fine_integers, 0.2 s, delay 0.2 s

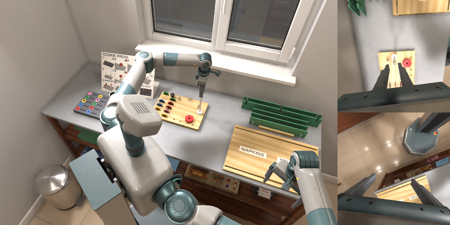R 470 -394 333, 0 0 -100, 0 100 0, 128. L 688 314 215, -1 1 -100, -81 -59 0, 32. Base. Camera -101 -451 1330, 36 53 -77, 80 -60 -4
46995,-39427,33261,0,-31394,-19,12800,68752,31408,21480,-27966,14240,178,3156,0,0,0

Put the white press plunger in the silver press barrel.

46945,-39358,33303,1,-31397,-4,12800,68765,31506,20894,-27925,14252,74,3156,-9,18,-4
